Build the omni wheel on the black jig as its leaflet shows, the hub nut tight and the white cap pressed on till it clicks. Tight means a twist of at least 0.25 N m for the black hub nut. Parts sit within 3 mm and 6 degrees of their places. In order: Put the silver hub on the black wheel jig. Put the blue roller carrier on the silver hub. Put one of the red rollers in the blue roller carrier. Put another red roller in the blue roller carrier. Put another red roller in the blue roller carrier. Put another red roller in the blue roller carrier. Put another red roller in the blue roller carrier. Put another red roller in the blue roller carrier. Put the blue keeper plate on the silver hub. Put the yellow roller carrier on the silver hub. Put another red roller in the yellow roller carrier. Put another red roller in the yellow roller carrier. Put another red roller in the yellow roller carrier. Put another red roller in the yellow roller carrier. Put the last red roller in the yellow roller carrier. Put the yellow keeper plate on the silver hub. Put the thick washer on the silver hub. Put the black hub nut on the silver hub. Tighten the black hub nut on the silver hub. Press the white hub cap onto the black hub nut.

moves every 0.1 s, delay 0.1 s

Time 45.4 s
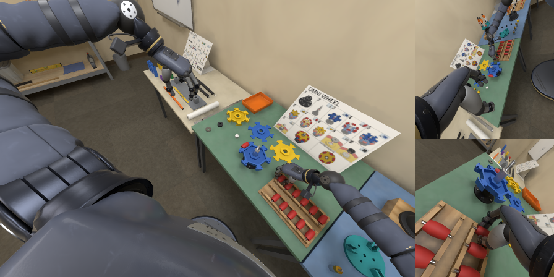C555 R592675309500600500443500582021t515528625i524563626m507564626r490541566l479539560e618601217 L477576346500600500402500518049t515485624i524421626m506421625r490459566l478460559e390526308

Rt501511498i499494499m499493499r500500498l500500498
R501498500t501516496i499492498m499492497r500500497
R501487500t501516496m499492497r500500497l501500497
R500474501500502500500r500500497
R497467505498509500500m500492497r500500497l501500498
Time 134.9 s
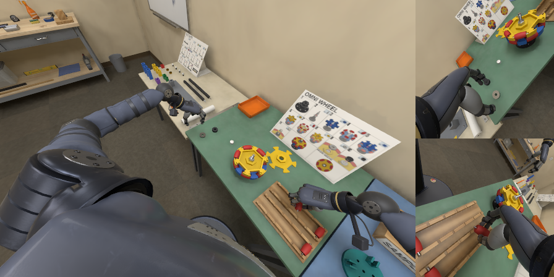C555 R589653276511599501412510546019t515530624i524564625m507565625r490542556l478542551e628579193 L481639371500600500403500475060t515491625i524415626m506415626r490460566l479461559e400589314

R470490521499482496500
R470490522500483496500
R470491522500484496500
R470492521499483496500
R470492521499483496500
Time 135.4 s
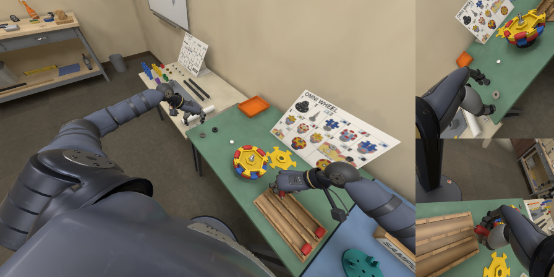C555 R573648287519598505403518515019t515530624i524564625m507565625r490542556l478542551e626587214 L481639371500600500403500475060t515491625i524415626m506415626r490460566l479461559e400589314

R470492521499483497500
R470493521499483497500
R470494522500483496500e482500546
R470495521500483496500
R470495521499483496500
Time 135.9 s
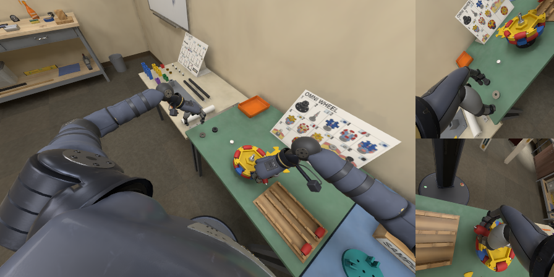C555 R556644300523597510405525482019t515530624i524564625m507565625r490542556l478542551e617590239 L482638371500600500403500475060t515491625i524415626m506415626r490460566l479461559e400589314

R469496521499483496500
R469498521500483496500
R471500521500483496500
R475505518499485497500
R481511514500488497500
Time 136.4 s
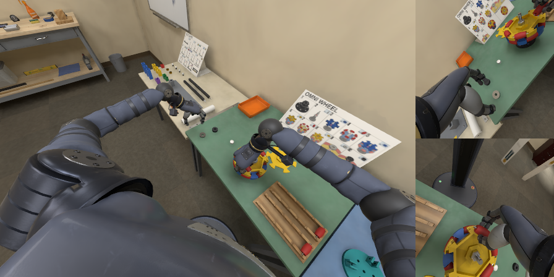C555 R540643312526595517418531452019t515530624i524564625m507565625r490542556l478542551e602589261 L482638371500600500403500475060t515491625i524415626m506415626r490460566l479461559e400589314

R490515507500493498500
R497515502
R500510499
hold
Rt502513496m499493497r499501500
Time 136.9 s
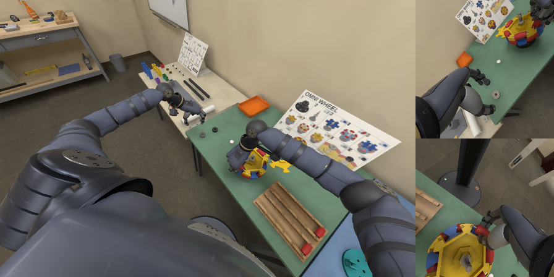C555 R536649314527595518423533445019t515530624i524564625m507565625r490542556l478542551e594591266 L481638371500600500403500475060t515491625i524415626m506415626r490460566l479461559e400589314

hold
R500500500
R502502499501501501500
R503504497502501501500
R502505497
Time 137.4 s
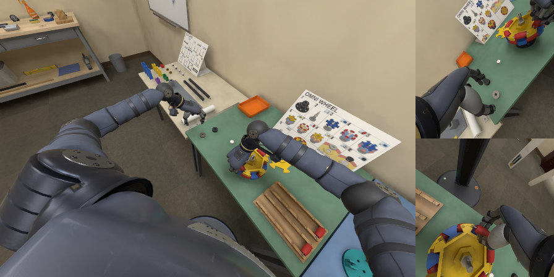C555 R537650314526595519422533446019t516530624i524564625m506564625r489543556l478542551e595591266 L482638371500600500403500475060t515491625i524415626m506415626r490460566l479461559e400589314

R501506499
R500507500
R500506500
R500503500
hold
